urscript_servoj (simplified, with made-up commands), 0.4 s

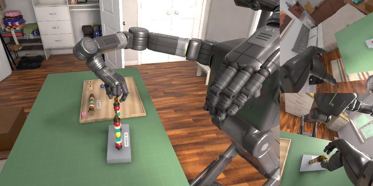R joints 101 43 -94 72 133 -103 -101, 455 -237 213, 0 1 -100, -72 70 1, 34, tips 15 22 125, 24 71 125, 6 71 126, -10 40 66, -22 39 60. L joints 131 54 -76 113 98 -104 60, 364 219 438, 0 0 -100, -100 0 0, 96, tips 15 12 123, 21 -106 124, 4 -106 125, -13 -107 122, -28 -104 102. Torso joints 321. Base. Camera 665 437 643, -37 -78 -51, -91 43 0
right: servoj([1.7636, 0.7489, -1.6468, 1.2592, 2.3193, -1.8045, -1.7617])
right: rq_move(165)
right: set_thumb([0.015, 0.022, 0.125])
right: set_index([0.024, 0.071, 0.125])
right: set_middle([0.006, 0.071, 0.126])
right: set_ring([-0.010, 0.040, 0.066])
right: set_little([-0.022, 0.039, 0.060])
left: servoj([2.2833, 0.9442, -1.3325, 1.9765, 1.7079, -1.8149, 1.0522])
left: rq_move(0)
left: set_thumb([0.015, 0.012, 0.123])
left: set_index([0.021, -0.106, 0.124])
left: set_middle([0.004, -0.106, 0.125])
left: set_ring([-0.013, -0.107, 0.122])
left: set_little([-0.028, -0.104, 0.102])
set_torso([0.321])
set_base([0.000, 0.000, 0.0000])

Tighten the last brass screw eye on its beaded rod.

right: servoj([1.7664, 0.7428, -1.6503, 1.2503, 2.3164, -1.8073, -1.7511])
right: rq_move(185)
right: set_thumb([0.015, 0.028, 0.125])
right: set_index([0.024, 0.066, 0.125])
right: set_middle([0.007, 0.066, 0.126])
set_base([0.000, 0.000, 0.0002])
